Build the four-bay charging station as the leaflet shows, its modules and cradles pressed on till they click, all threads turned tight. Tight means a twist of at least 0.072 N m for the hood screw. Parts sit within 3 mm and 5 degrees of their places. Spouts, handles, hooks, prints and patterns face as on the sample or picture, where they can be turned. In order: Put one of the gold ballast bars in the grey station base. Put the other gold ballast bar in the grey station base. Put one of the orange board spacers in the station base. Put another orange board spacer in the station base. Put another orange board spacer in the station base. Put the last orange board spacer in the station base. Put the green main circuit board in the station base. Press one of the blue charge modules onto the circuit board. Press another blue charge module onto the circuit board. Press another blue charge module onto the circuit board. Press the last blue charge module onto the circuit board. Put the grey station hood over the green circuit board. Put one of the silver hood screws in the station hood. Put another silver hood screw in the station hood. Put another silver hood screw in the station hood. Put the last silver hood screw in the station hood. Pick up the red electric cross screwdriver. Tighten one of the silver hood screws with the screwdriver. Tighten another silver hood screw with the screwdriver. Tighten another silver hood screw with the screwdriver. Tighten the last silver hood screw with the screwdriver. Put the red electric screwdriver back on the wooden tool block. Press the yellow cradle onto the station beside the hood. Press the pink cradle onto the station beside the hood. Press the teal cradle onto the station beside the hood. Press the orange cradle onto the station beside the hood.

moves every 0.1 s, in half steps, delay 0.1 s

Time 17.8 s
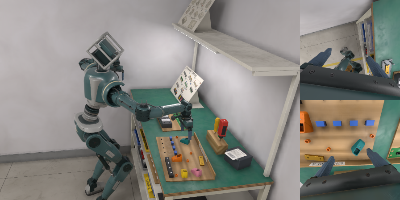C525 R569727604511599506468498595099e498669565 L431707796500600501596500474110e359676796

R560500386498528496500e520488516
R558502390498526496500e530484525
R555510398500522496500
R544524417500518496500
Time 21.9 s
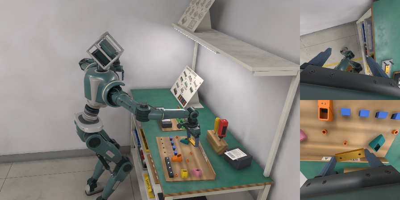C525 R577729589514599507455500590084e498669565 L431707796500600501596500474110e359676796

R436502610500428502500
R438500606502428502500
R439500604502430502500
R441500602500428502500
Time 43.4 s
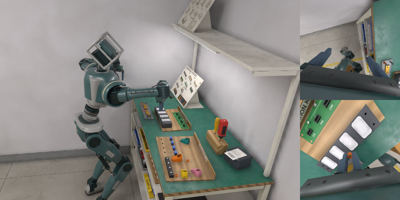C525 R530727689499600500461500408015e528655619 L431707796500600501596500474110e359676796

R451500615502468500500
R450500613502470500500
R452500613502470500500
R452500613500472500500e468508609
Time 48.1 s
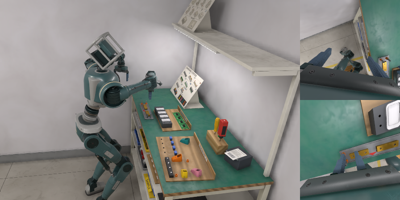C525 R510730747499600501508501400028e508664674 L445707793500600501593500463110e371676800

B499500486
hold
hold
hold
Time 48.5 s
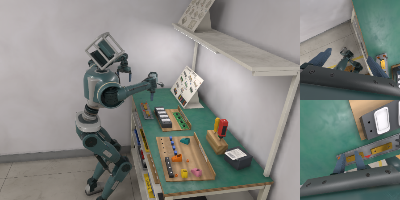C525 R513730742499600501503501400028e508664668 L449707792500600501591500459110e378676803

hold
hold
R508500473500502500500
R518500440500504500500
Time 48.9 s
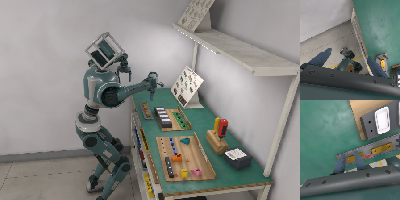C525 R513730743499600501504501400028e508664669 L449707792500600501591500460110e378676802

R529500410500508500500
R532502397500508500500
R534502387500510500500
R537500382500512500500
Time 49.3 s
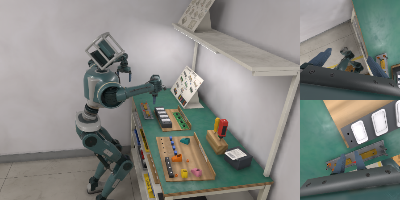C525 R519730723499600501499501400028e517661652 L449707792501600500591500460110e378676802

R537500382499512502500
R537502382499512502500e513488388
R537502382498514500500
R537500382498514500500
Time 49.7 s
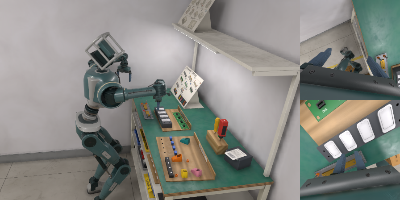C525 R526730698499600501489501401028e522659628 L449707792501600500591500460110e378676802

R537502382498514500500
R536502380500514500500
R536500380500516500500e472498396
R537500382498516500500
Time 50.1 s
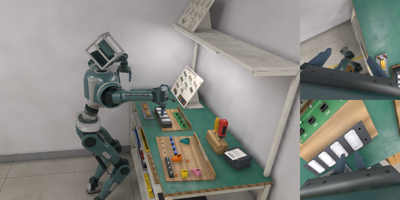C525 R533730677499600501480501402028e520658604 L449707792501600500591500460110e378676802

R537502384498516500500
R537502382498516500500
R536500380498516500500
R537500382500516500500
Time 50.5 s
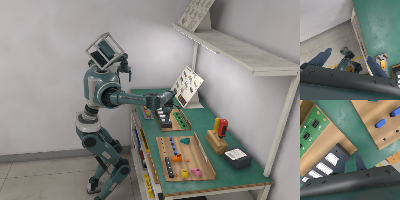C525 R542731649499600501468501405028e512660584 L449707792501600501591500460110e378676803

R537502382500516498500e450512432
R537502382498514499500e453506444
R537500382498514500500
R537500382500514500500
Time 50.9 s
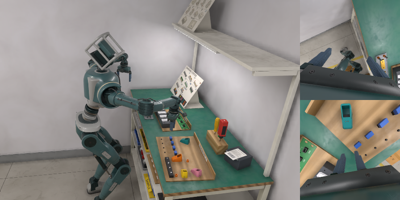C525 R549731624500600501458501409028e502662570 L449707792501600501591500460110e378676803

R537502382500514500500
R537502382498514500500
R537500382498514500500
R537500382498514499500
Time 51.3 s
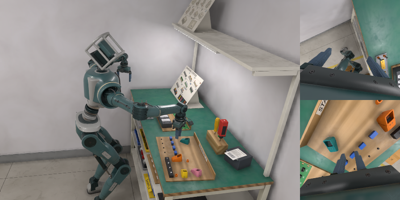C525 R557731600499600501448501414028e494666562 L449707792500600501591500460110e378676802

R537502382500512500500
R535506384500512500500e500496502
R533514393500510498500
R530522406498508499500
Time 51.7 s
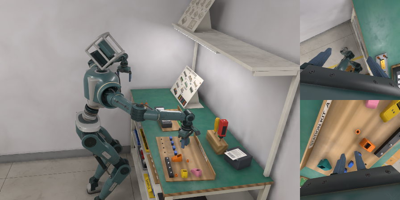C525 R565732575500600502441501419028e492667561 L449707792501600501591500460110e378676802

R522538431498506500500
R515544459
R507540480
R504528493
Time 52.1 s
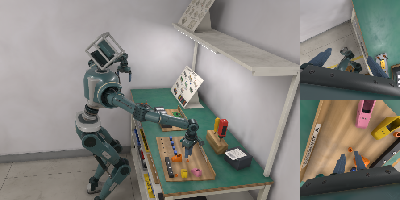C525 R569740562499600501438501422028e496668564 L449707792501600501591500460110e378676803

R502516500
hold
hold
hold
R498510500
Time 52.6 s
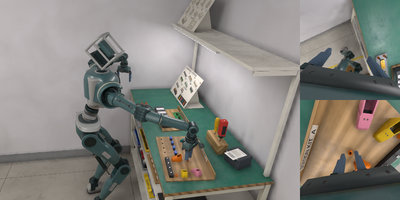C525 R569742562500600501438501421028e497669565 L449707792501600501591500460110e378676803

R498522499500502498500
R498524499
R500516500
R500508502
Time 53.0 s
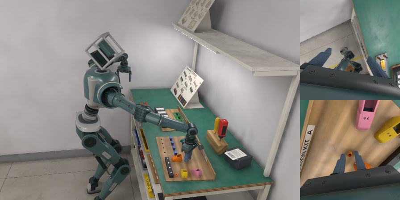C525 R569746561501600501437501422028e497670564 L449707792500600501591500460110e378676803

hold
hold
R500500500500500500483
hold
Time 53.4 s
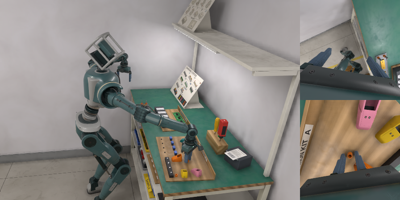C525 R569747562501600501437501422028e497671565 L449707792500600501591500460110e378676803

hold
hold
hold
hold
R500472500
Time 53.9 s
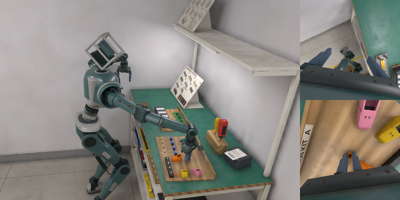C525 R569747562501600501437501422015e497671565 L449707792500600501591500460110e378676803

R497444505500498500500
R482432537500494500500
R464440573500488502500
R452460598500484502500
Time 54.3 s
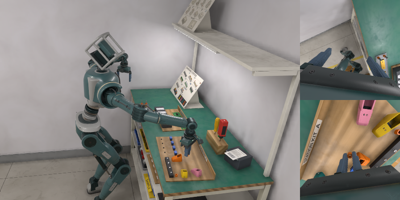C525 R567736567501600501440501420015e494668562 L449707792500600501591500460110e378676803

R448482608500482502500
R445494612500480500500
R445498612502480500500
R445498612502480501500e503494503
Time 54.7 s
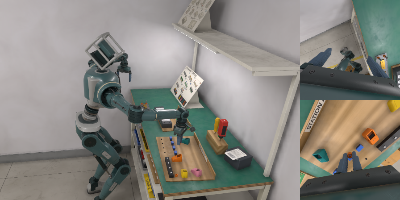C525 R557732586501600500450500414015e488668558 L449707792500600501591500460110e378676803

R445500612500478502500e515488511
R445498612500476502500e523486517
R445498612502476501500
R447498612502476501500
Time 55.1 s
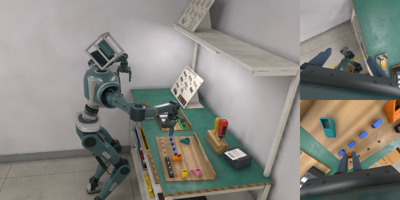C525 R544732612500600500466500406015e490666560 L449707792500600501591500460110e378676803

R447498612500476500500
R445500612500476500500
R445500612500476502500e556478558
R445498610502476501500e556476569
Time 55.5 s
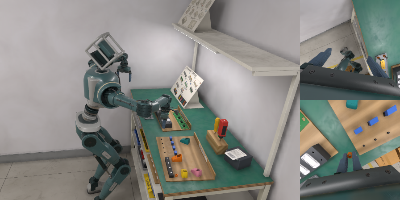C525 R532731636500600500483500401015e499664567 L449707792500600501591500460110e378676803

R447496610502476500500e557480579
R447498612502478500500e555480587
R447498612500478502500e554482600
R447498610500480502500
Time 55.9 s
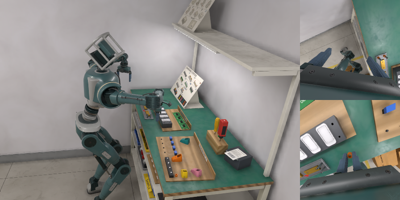C525 R521731659499600500499500400015e511659584 L449707792500600501591500460110e378676803

R447498610502480500500
R450500605502482500500
R454500596500486500500
R462504579500490500500e513500587
